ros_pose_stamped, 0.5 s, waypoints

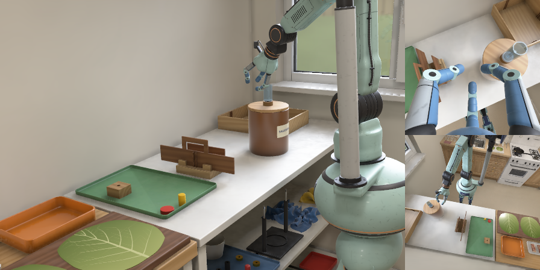R 442 -150 324, 60 -23 -77, -69 -63 -35, 37, tips 0 -26 147, 23 13 147, -23 14 147. Base. Camera -484 1446 666, 57 -77 -29, -81 -59 -5
pose: {position: {x: 0.4420, y: -0.1496, z: 0.3242}, orientation: {x: -0.838, y: 0.429, z: -0.337, w: 0.035}}
gripper: {position: 0.0374}
thumb: {thumb_x: 0.0000, thumb_y: -0.0265, thumb_z: 0.1467}
index: {index_x: 0.0232, index_y: 0.0130, index_z: 0.1466}
middle: {middle_x: -0.0235, middle_y: 0.0135, middle_z: 0.1468}
base: {forward: 0.0000, left: 0.0000, turn_left: 0.000}

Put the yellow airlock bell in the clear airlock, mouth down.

pose: {position: {x: 0.4374, y: 0.0225, z: 0.3079}, orientation: {x: -0.909, y: 0.277, z: -0.293, w: 0.108}}
gripper: {position: 0.0382}
thumb: {thumb_x: 0.0000, thumb_y: -0.0269, thumb_z: 0.1468}
index: {index_x: 0.0238, index_y: 0.0133, index_z: 0.1468}
middle: {middle_x: -0.0238, middle_y: 0.0138, middle_z: 0.1470}
